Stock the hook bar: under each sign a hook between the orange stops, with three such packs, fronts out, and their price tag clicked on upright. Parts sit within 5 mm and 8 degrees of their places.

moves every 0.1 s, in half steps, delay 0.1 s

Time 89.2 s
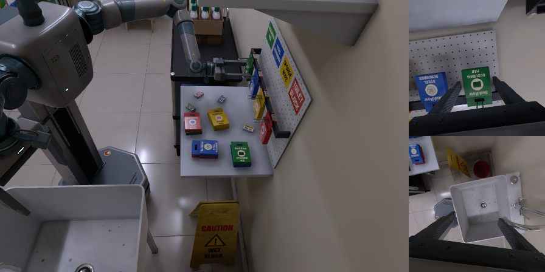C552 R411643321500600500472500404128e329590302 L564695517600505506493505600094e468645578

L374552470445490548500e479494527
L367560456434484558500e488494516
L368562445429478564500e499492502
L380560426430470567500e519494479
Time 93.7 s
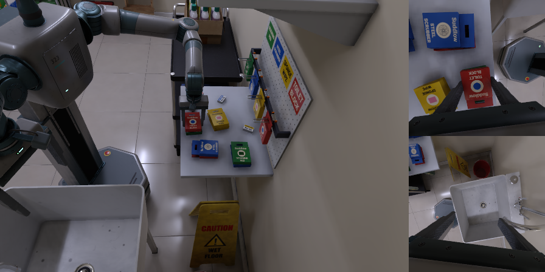C552 R411643321500600500472500404128e329590302 L500734455502600500400502491078e486657539

L553452465508544458500
L570446453514556447500
L580444446521564438500
L584444444528566435500e519450424
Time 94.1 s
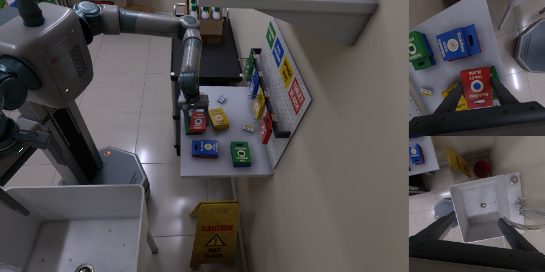C552 R411643321500600500472500404128e329590302 L510726448528596502406528519078e489651531

L583444446535566433500e517448417
L584444449540562432500
L580444453546558432500
L579444455553554432500
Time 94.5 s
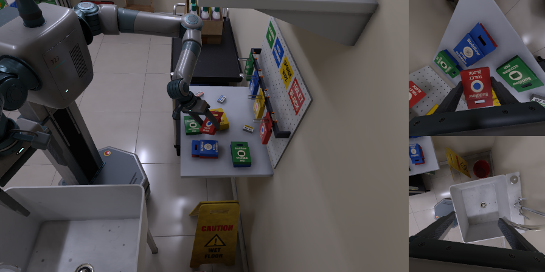C552 R411643321500600500472500404128e329590302 L523718439563578505435549557078e491643518

L575442457559550432500
L574440454563544433500
L575434447566538432500e491468381
L577430438569530435500e484470371
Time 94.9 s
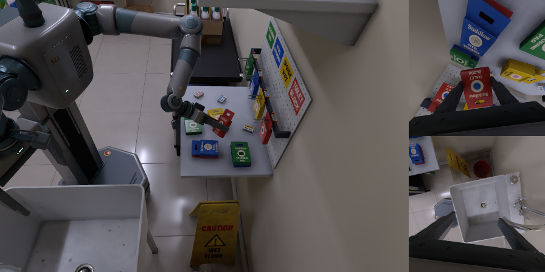C552 R411643321500600500472500404128e329590302 L536709432588547506472542586078e491637502

L580422428571524436500e474474358
L581422423568518439500e472496371
Re504502501 L576430430558510449500e476526407
L565442447544506461500e485546448
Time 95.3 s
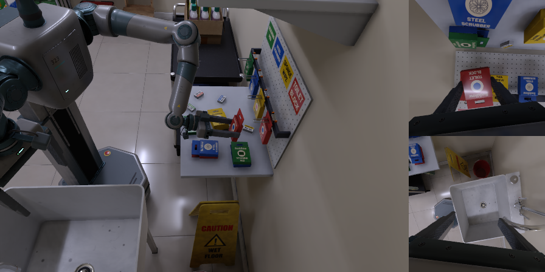C552 R411643320500600500472500404128e329590302 L549697419599512506493511599078e487635482

L546466470527502475500e491540473
L530482491e496526489
Le498512493
L504498501501500498500
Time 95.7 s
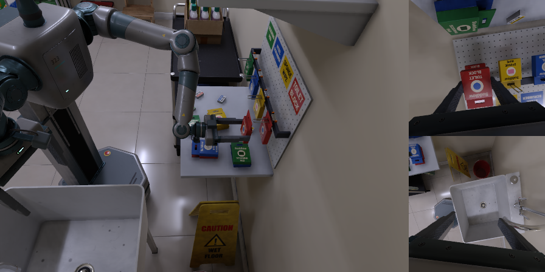C552 R411643321500600500472500404128e329589302 L556693415600500506494500600078e486639479

hold
hold
L499498504
hold
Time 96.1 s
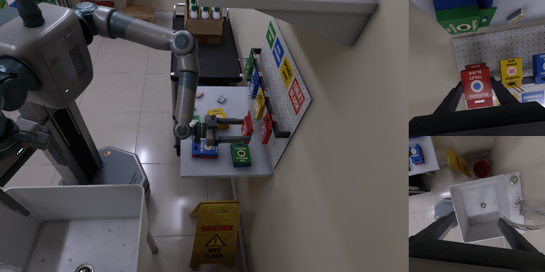C552 R411643320500600500472500404128e329590302 L556693415600500506494500600078e486640478

hold
hold
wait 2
L513498505e503520510
L531498506e504530518
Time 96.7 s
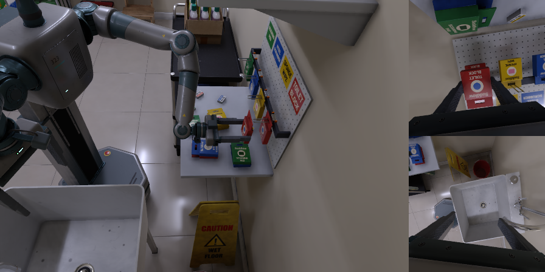C552 R411643321500600500472500404128e329590302 L556693415600500506494500600078e486640479

L549498508
L562498508
L561498507
L549500505
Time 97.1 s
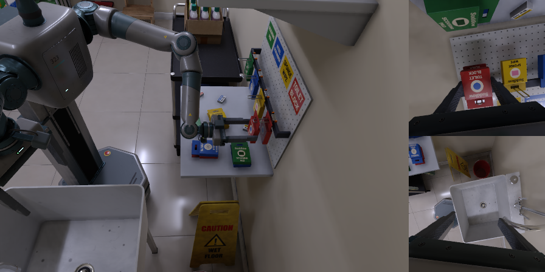C552 R411643321500600500472500404128e329590302 L565693416600500506494500600078e487644481

L530500503
hold
hold
hold
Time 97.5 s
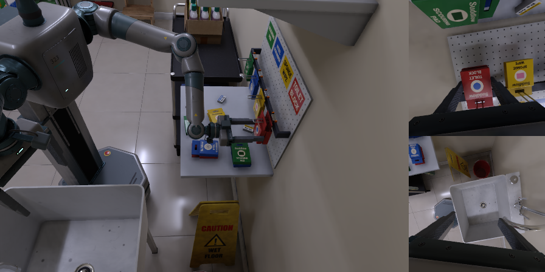C552 R411643321500600500472500404128e329590302 L569693416600500506494500600078e487645481

hold
L498496503500500500516
hold
hold
hold
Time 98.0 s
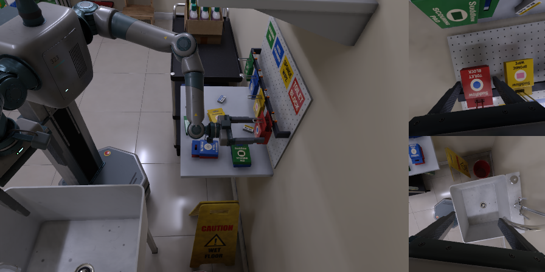C552 R411643321500600500472500404128e329590302 L569693416600500506494500600094e487645481

L496498502
L490500503499500502500
L470508502498500509500
L445520502498500522500
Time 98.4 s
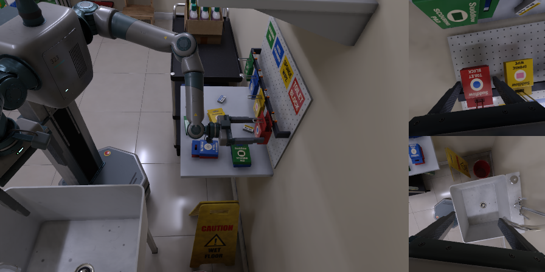C552 R411643321500600500472500404128e329590302 L569693416600500506494500600094e487645481

L415540505499500540500
L388562506499502563500e512466537
L373576510498502580500e513466551
L370580507500504591500e513466551
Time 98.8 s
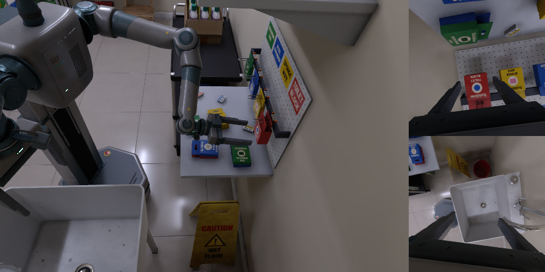C552 R411643321500600500472500404128e329589302 L553702417595529505495499600094e489640487

L375576506499504598500
L385568504498504600500
L387556505496506599500
L381546509496506596500
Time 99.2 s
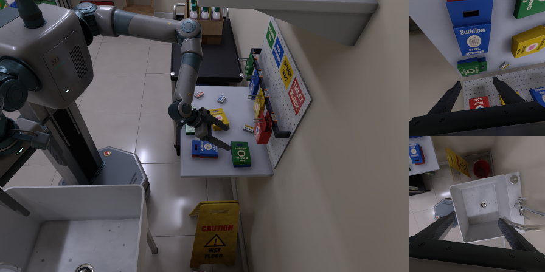C552 R411643321500600500472500404128e329590302 L536713417572569504497497600094e490637494

L385540514496506586500
L396534515496504570500
L422528515496502550500
L453522511497502530500
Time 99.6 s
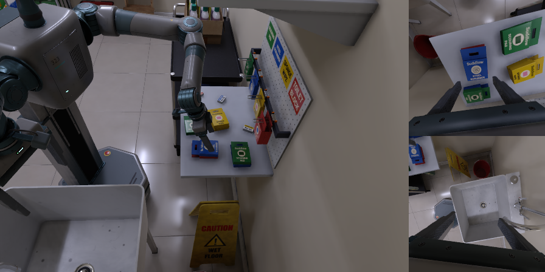C552 R411643321500600500472500404128e329590302 L517720419532595500501499600094e491639503

hold
L492506504
hold
hold
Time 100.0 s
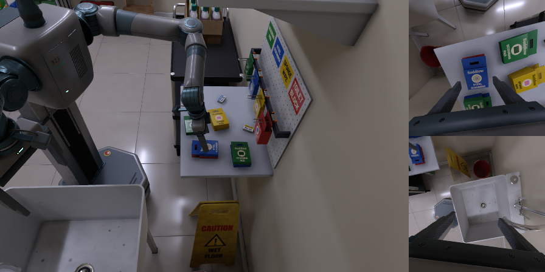C552 R411643321500600500472500404128e329590302 L515722420526597499502500600094e491640504

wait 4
L499498502
hold
hold
L502512501
L506528502
L512548501
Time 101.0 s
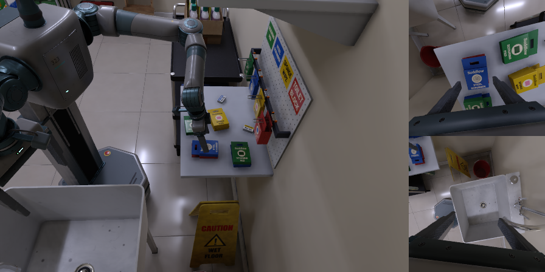C552 R411643321500600500472500404128e329590302 L515724420526597499502500600094e491641504

L514560501
L514558501
L510546503
L506528502
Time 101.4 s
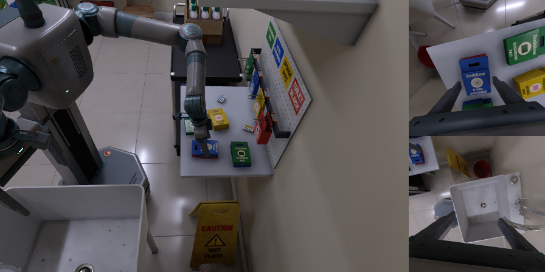C552 R411643321500600500472500404128e329590302 L518733420526597499502500600094e491647503

hold
hold
L500498503500500500482
Le499494494
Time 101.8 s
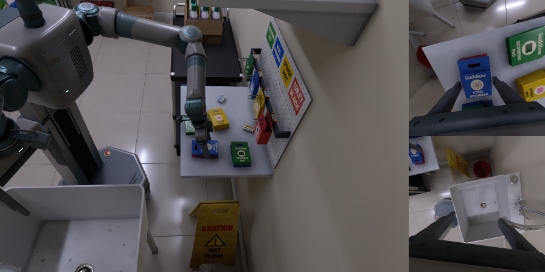C552 R411643321500600500472500404128e329590302 L518735420526597499502500600089e491648502

hold
hold
hold
L498498503500500500497
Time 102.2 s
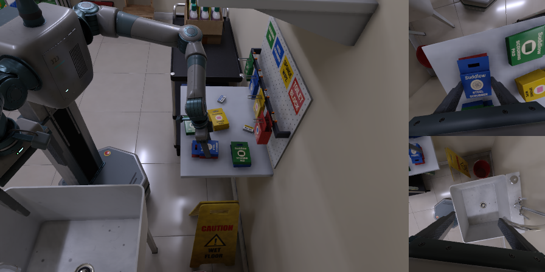C552 R411643321500600500472500404128e329590302 L518735420526597500502500600078e491647502

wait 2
L498494503498498499500
L501486506498494496500
L506474518495482493500
L515462532491468488500
L525456553484446482500
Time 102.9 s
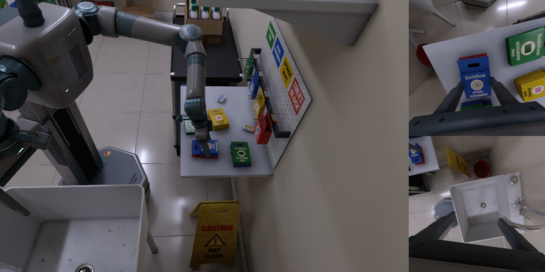C552 R411643320500600500472500404128e329590302 L519732421528596500497501600078e491646504

L531454567476430476500
L537454580469418471500
L537454585465414470500
L539456584461414469500
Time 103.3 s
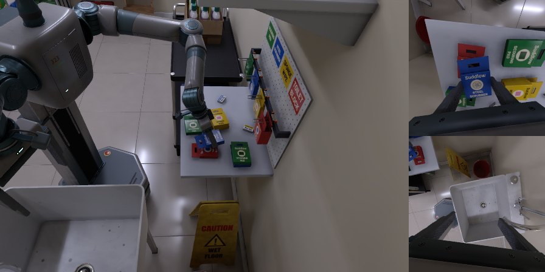C552 R411643321500600500472500404128e329590302 L524725431540592500461517590078e491645516

L536458577456416468500
L534462567452416467500
L530468556449418468500e490534545
L525470545445422467500e489540537
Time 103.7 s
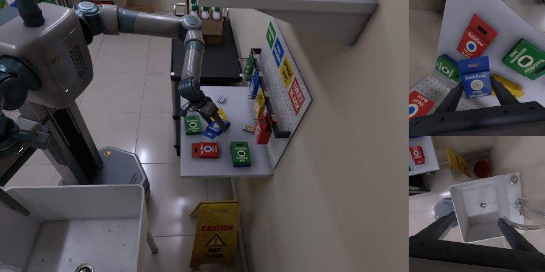C552 R411643321500600500472500404128e329590302 L529720442553585501433541562078e490648525

L522474540442424467500e487546536
L519472538439428465500
L519474538436430465500
L519474538433432465500
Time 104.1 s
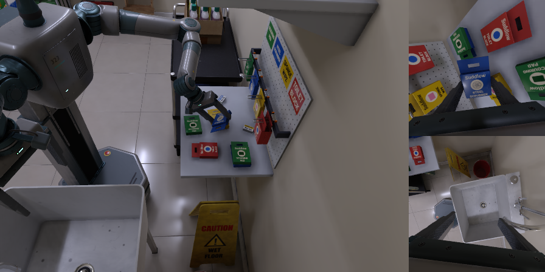C552 R411643321500600500472500404128e329590302 L534715449569572502428569506078e487657533

L520474539430436466500
L520472536428440466500
L519472538423442465500
L519468543422446464500e470560535
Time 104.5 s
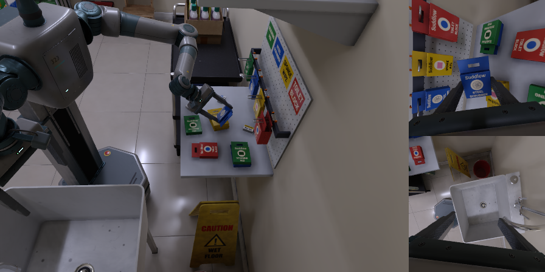C552 R411643321500600500472500404128e329590302 L537711455581559504449573455078e483668538

L522464553419450464500e467554542
L527454569419454464500e461546559
L530446585416458465500e455540577
L533438597416462465500e452532584
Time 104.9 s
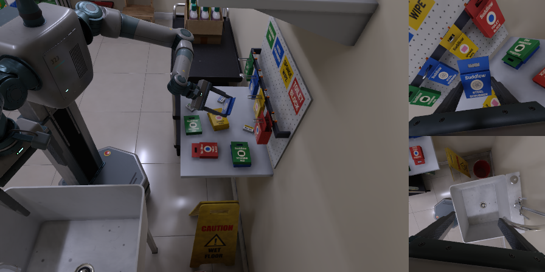C552 R411643321500600500472500404128e329590302 L541705464590544505480550416078e477676547

L536436600420466465500e450524586
L538444588432474470500e457516571
L538458568449482478500
L531474542468490485500
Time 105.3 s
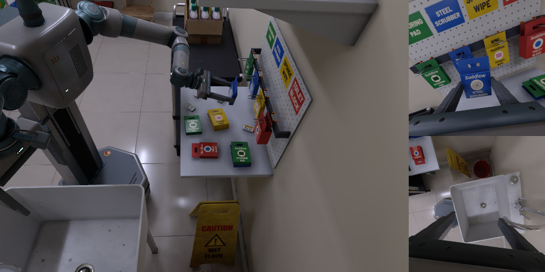C552 R411643321500600500472500404128e329590302 L546696477595531506501515401078e471679558

L521486522483494492500
hold
hold
hold
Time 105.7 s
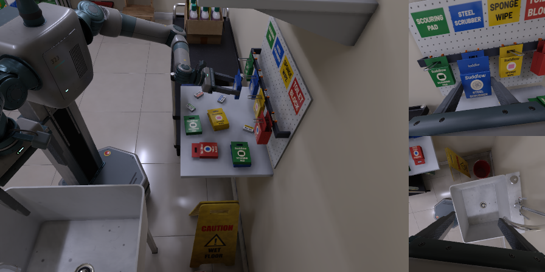C552 R411643321500600500472500404128e329590302 L551693482596526506506500400078e469680561

L498498503
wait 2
L515498504
L532498505
L552496505
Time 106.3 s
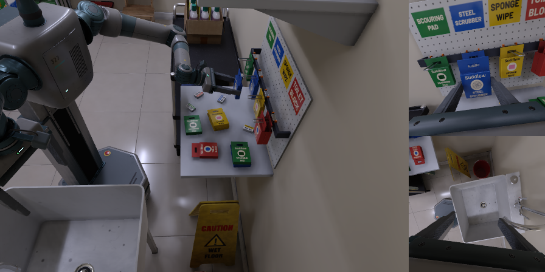C552 R411643321500600500472500404128e329590302 L553693483596526506507500400078e469679561

L562496505500502500500
L559498506e512486491
L551500507
L532500505
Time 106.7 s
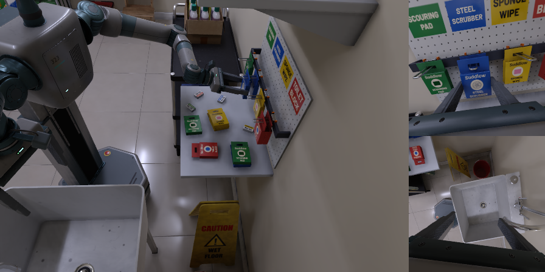C552 R411643321500600500472500404128e329590302 L563693483596526506506500400078e471678560

hold
hold
L499498502
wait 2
L499500502500500500516
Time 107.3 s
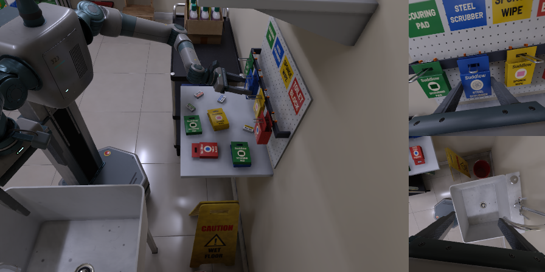C552 R411643321500600500472500404128e329590302 L565693483596526506506500400078e471677560

hold
hold
hold
L493498502
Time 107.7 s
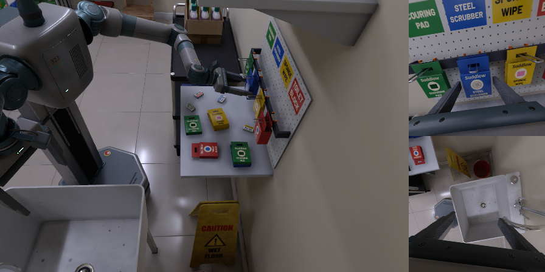C552 R411643321500600500472500404128e329590302 L565693483596526506506500400094e471677560

L489498501
L473506499499500502500
L455520493499500507500
L443538468498500516500
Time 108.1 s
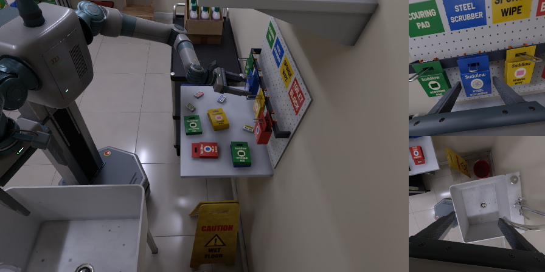C552 R411643321500600500472500404128e329590302 L563694483596526506506500400094e470678560

L444552436499500527500e519518446
L452558396499500537500e537516404
L461558365499500547500e548510370
L467554344499500553500e551506344
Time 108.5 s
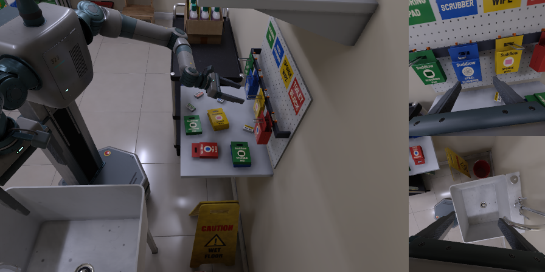C552 R411643321500600500472500404128e329590302 L554702472591541505506500400094e475681548

L467550334498502554500e548500332
L467548332498502557503e539494327
L467546332497502559500e530486320
L471540340496502563500e521474321
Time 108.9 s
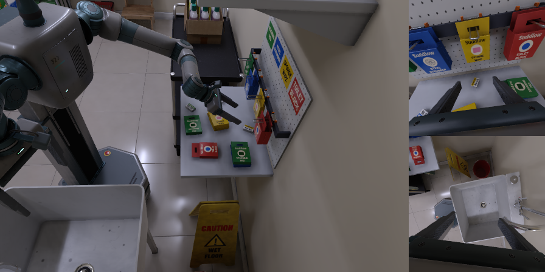C552 R411643320500600500472500404128e329590302 L550710449577563505505501400097e480681528

L476534352495504568500
L481528366496504570500
L485526386495504565500
L488524409496502553500
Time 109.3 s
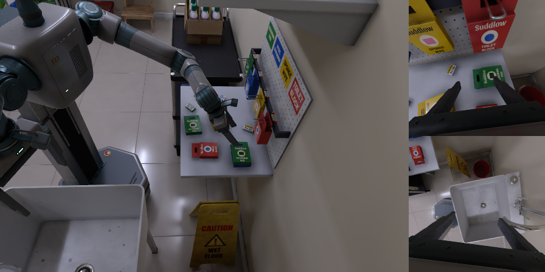C552 R411643320500600500472500404128e329590302 L547717421545589503503501400097e483674493

L492520443496502535500
L497514472
L498508493498500506500
L502502501499500502500
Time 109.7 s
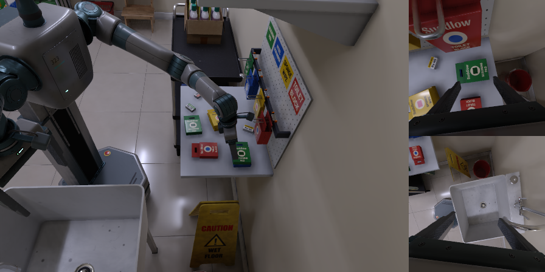C552 R411643320500600500472500404128e329590302 L546721411526596501502500400097e482669482

hold
L500498503
hold
hold
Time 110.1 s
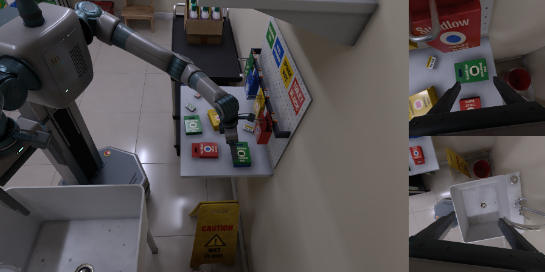C552 R411643321500600500472500404128e329590302 L546721411526597501502500400097e482669481

L502504504
L505516504
L509532505
L513548503
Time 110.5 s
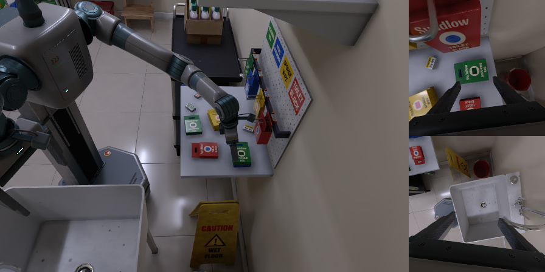C552 R411643321500600500472500404128e329590302 L546723411526597501502500400097e482670481

L513550503
L510544503
L506530502
hold
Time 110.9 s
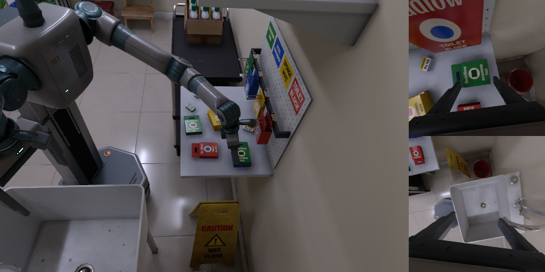C552 R411643320500600500472500404128e329590302 L549731411526597501502500400097e480672479

L500504503
L500498503500498500484
hold
hold
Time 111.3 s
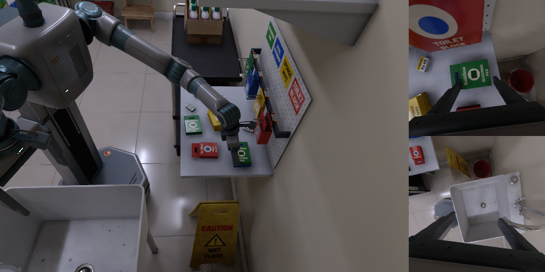C552 R411643321500600500472500404128e329590302 L549732411526597501503500400084e480672478

hold
hold
L498498503498500499497
hold
hold
